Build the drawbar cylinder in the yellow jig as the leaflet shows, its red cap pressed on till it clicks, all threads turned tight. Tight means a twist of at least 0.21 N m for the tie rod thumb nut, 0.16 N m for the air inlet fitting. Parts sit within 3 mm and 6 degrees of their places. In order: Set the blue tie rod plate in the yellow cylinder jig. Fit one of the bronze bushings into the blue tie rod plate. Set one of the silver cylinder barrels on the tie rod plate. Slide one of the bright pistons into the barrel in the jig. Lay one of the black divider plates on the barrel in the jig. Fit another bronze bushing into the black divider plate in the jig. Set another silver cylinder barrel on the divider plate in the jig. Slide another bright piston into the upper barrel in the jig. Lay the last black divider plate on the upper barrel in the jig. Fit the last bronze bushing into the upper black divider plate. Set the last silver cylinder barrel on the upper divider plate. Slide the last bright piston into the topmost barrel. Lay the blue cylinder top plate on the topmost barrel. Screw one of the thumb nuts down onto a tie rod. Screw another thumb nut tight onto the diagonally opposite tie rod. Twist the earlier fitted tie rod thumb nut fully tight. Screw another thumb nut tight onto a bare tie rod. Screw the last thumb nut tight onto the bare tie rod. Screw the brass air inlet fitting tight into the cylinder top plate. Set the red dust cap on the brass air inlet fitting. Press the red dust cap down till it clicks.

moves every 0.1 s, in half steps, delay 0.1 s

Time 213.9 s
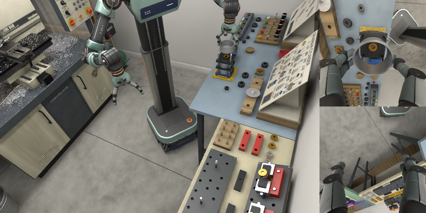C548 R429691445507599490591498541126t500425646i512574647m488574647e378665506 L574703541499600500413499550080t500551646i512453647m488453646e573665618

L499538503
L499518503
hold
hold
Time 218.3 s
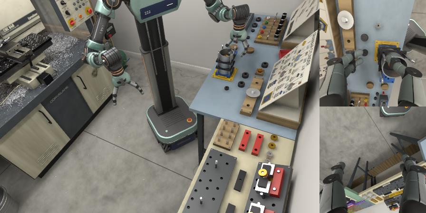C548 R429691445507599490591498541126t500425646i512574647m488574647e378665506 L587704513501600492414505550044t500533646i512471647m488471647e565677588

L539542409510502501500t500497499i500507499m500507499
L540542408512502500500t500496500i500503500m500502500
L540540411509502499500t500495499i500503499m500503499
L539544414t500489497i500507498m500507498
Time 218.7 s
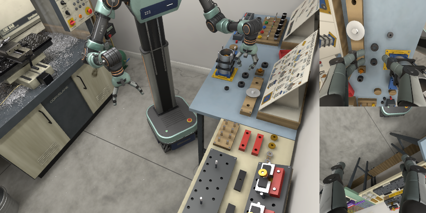C548 R429692445507599490591498541126t500425646i512574647m488574647e377665506 L595714493499600500414499552035t500528645i512476647m488475647e560673562

L536554425t500499500i500499500m500499500
L529562440
L517556466m500496501
L507546489t500501501
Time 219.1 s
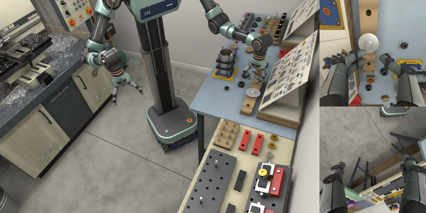C548 R429692445507599491591498541126t500425646i512574647m488574647e377665506 L601724480499600501414499552032t500526645i512476646m488476646e561665549

L504524502
L502506503
hold
hold
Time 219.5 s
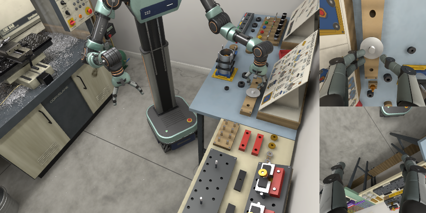C548 R429691445507599490591498541126t500425646i512574647m488574647e377665506 L601729480500600500414500552034t500526646i512475646m488475646e561665548

L501498502500502500500
hold
L499498503
hold
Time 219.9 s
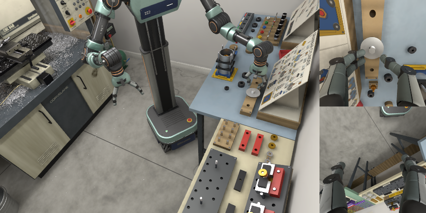C548 R429692445507599490591498541126t500425646i512574647m488574647e377665506 L601729480500600500415500552034t500526646i512475646m488475646e561665548

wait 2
L499514503
L501530502
L499544503
L499548503
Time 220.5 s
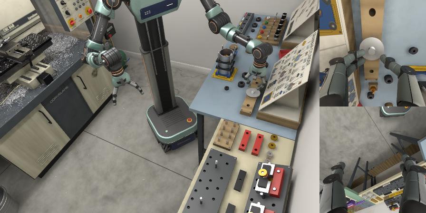C548 R429692445507599490591498541126t500425646i512574647m488574647e377665506 L602735480500600500415500552034t500526646i512475646m488475646e561664547

L499540503
L499524503
L499510503
hold
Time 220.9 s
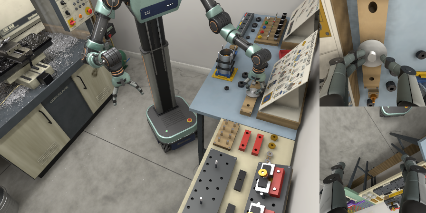C548 R429692445507599491591498541126t500425646i512574647m488574647e377665506 L602741480500600500415500552034t500526646i512475646m488475646e561663546

hold
Lt500495500i500504500m500504500
Li500505500m500505500
Lt500495500
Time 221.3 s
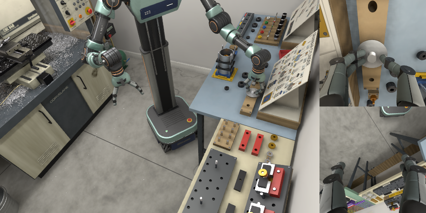C548 R429692445507599490591498541126t500425646i512574647m488574647e377665506 L602742480500600500415500552026t500522646i512479646m488478646e561663546

Lt500495500i500505500m500505500
Lt500495500i500505500m500505500
Lt500495500i500505500m500505500
Lt500495500i500505500m500505500
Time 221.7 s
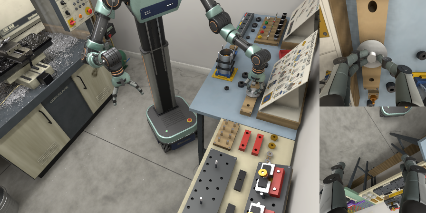C548 R429692445507599490591498541126t500425646i512574647m488574647e377665506 L601741480500600500415500552015t500516646i512484647m488484647e561663546

Lt500497500i500505500m500505500
Lt500496498i500502499m500503499
Lt500490495i500507497m500507497
Lt500483492i500511495m500511495
Lt500483492i500512495m500512495
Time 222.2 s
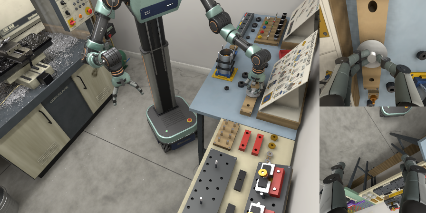C548 R429692445507599491591498541126t500425646i512574647m488574647e377665506 L602742480500600500415500552012t500515645i512485646m488485646e561663546

L499494503m500512495
L499482503
L499462503t500484493
L496434509
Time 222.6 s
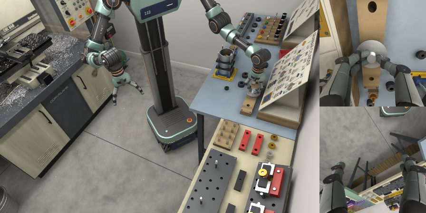C548 R429692445507599491591498541126t500425646i512574647m488574647e377665506 L602738480500600500415500552012t500514645i512486646m488485646e561664547

L492412521
L485406537500498500500
L479410550
L473418563
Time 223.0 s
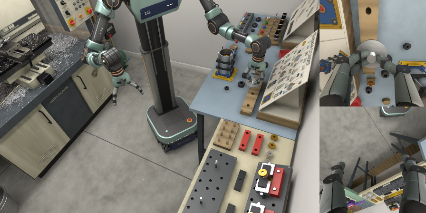C548 R429692445507599491591498541126t500425646i512574647m488574647e377665506 L598718488500600500414500552012t500514645i512486646m488485646e560670556

L469426572498498501500
L468432580490498499500
L467434581482498497500
L465434582479498496500
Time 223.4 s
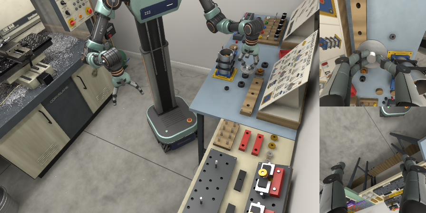C548 R429692445507599491591498541126t500425646i512574647m488574647e377665506 L591704503502600490414507550011t500514645i512486646m488485646e562676575

L465432582482500497500
L465436582490500499500
L465444582
L461456586507498503500
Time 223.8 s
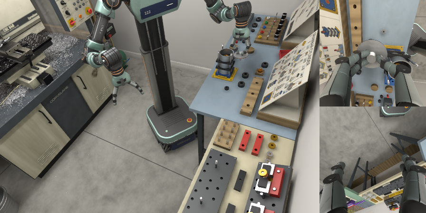C548 R429691445507599490591498541126t500425646i512574647m488574647e377665506 L583691521504599485414511550011t500514645i512486646m488485646e574671598

L459472587512498504500
L461492586517498506500
L463512583520498507500
L473540560516498504500
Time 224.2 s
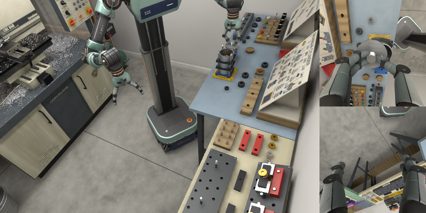C548 R429691445507599490591498541126t500425646i512574647m488574647e378665506 L575692538501600497413502550011t500514645i512486646m488485646e583658614

L483558538509500504500
L491556520504500502500
L498540508
L499520503
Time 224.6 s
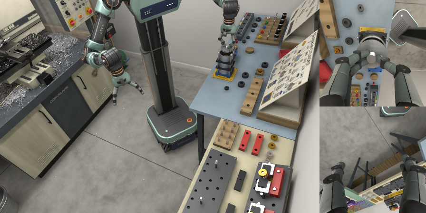C548 R429691445507599490591498541126t500425646i512574647m488574647e378665506 L573702542500600500413500550011t500514645i512486646m488485646e576662619

hold
hold
L498498501
hold
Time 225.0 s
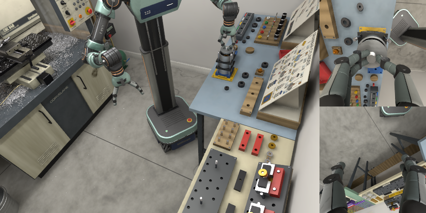C548 R429691445507599490591498541126t500425646i512574647m488574647e378665506 L573703542500600500413500550011t500514645i512486646m488485646e575663619

hold
hold
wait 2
L499506503
L499516505
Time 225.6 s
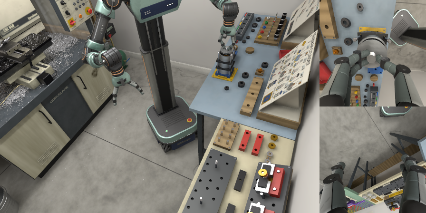C548 R429691445507599490591498541126t500425646i512574647m488574647e378665506 L573704542500600500413500550011t500514645i512486646m488485646e574664619

L499518505
L499514503
L498514501
L498518501
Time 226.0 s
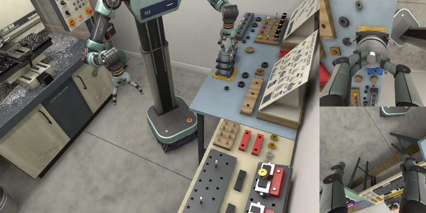C548 R429691445507599490591498541126t500425646i512574647m488574647e378665506 L573708542500600500413500550011t500514645i512486646m488485646e571666620

L498524501t500485494m500513495
L499526503
L499520503
L499512503
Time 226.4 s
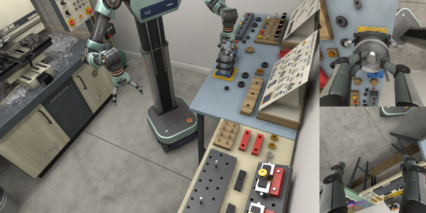C548 R429691445507599490591498541126t500425646i512574647m488574647e378665506 L573713542500600500413500550011t500514645i512486646m488485646e566669620

L499506503
hold
hold
L500502500t500492497i500506498m500507498
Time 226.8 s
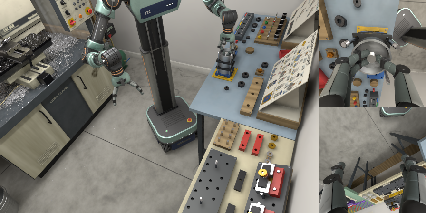C548 R429692445507599490591498541126t500425646i512574647m488574647e378665506 L573714542500600500413500550011t500514645i512486646m488485646e566669620

Lt500501500i500501500m500501500
Lt500502500i500498500m500498500
L499498503t500502500i500497500m500497500
L499488503t500503500i500496500m500496500
L498472501t500503500m500497500
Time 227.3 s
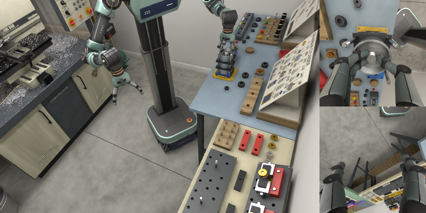C548 R429692445507599490591498541126t500425646i512574647m488574647e378665506 L573714542500600500413500550017t500517645i512483646m488483646e566669620

L498450501t500503500
L499438503502500499500t500503500i500499500
L500444504i500499500
L501462502
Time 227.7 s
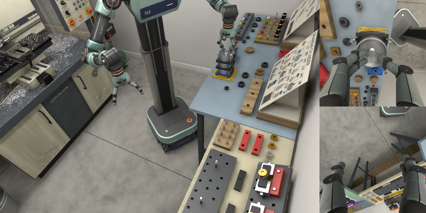C548 R429691445507599490591498541126t500425646i512574647m488574647e378665506 L573704542500600500413500550023t500520645i512481646m488480646e575664619

L501480502
hold
hold
hold
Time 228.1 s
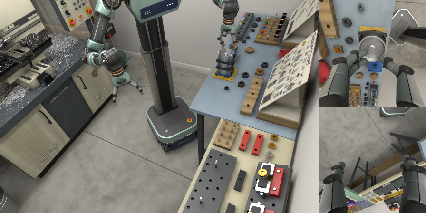C548 R429691445507599490591498541126t500425646i512574647m488574647e378665506 L573700542500600500413500550024t500521645i512480646m488480646e577662619

B497501500
L499498503 B490503500
B479507500
B467511500
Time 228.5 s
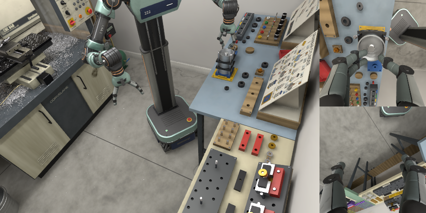C548 R428692450507599491591497541126t500425646i512574647m488574647e377665511 L572700547500600501413500550024t500521645i512480646m488480646e577661623

B457515499
B449518499
B443520499
B438521500
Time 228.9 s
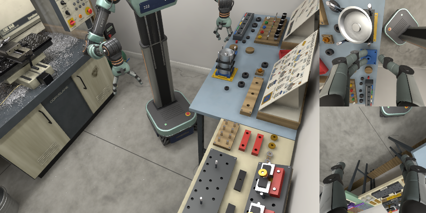C548 R425691475507599490591498541126t500425646i512574647m488574647e374664533 L570700572500600500413500550024t500521645i512480646m488480646e575661645

B438521500
B438521499
B440520499
B444518499
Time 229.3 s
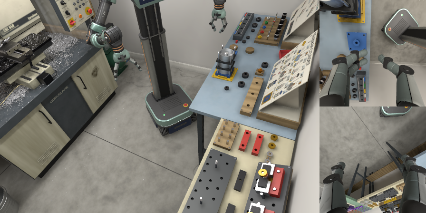C548 R423691503507599490591498541126t500425646i512574647m488574647e372665561 L567700599500600500413500550024t500521645i512480646m488480646e572662672

B449517500
B458515500
B468511500
B480507500
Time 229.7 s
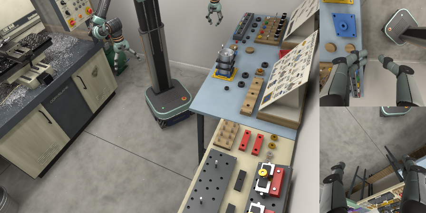C548 R421691520507599490591498541126t500425646i512574647m488574647e370665580 L566700616500600500413500550024t500521645i512480646m488480646e570662692

B491503500
hold
hold
hold
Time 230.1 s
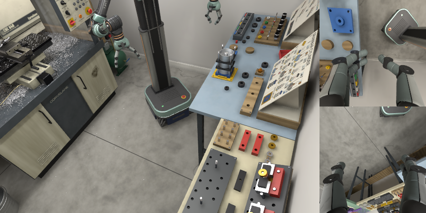C548 R421692521507599490591498541126t500425646i512574647m488574647e370665583 L566700617500600500413500550024t500521645i512480646m488480646e570662694

hold
hold
hold
hold
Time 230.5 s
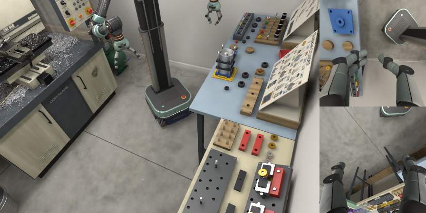C548 R421691521507599490591498541126t500425646i512574647m488574647e370665583 L566700618500600500413500550024t500521645i512480646m488480646e570661694

hold
hold
hold
L507510491t500507500i500493500m500492500
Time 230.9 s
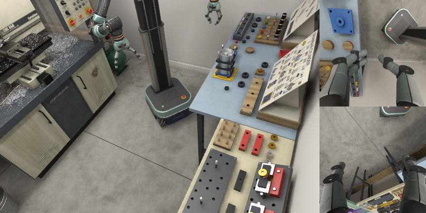C548 R421692521507599491591498541126t500425646i512574647m488574647e370665583 L566700617500600500413500550024t500522645i512480646m488480646e570662694

L515522479t500516500i500484500m500484500
L527540456t500522500i500477500m500477500
L537556438t500525500i500474500m500474500
L539564430t500526500i500473500m500473500
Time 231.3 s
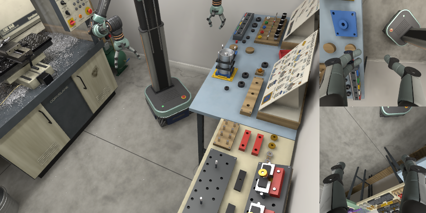C548 R421691521507599490591498541126t500425646i512574647m488574647e370665583 L571708609500600500413500550068t500543646i512458647m488458647e560673683

L543568428t500520500i500479500m500479500
L546568428t500513499
L545566431
L545564431t500502500
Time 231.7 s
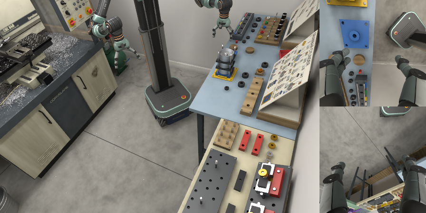C548 R421692521507599490591498541126t500425646i512574647m488574647e370665583 L581723593499600501413499550109t500564645i512438647m488438647e552679665

L543560432
L534546447
L522532466
L512514486
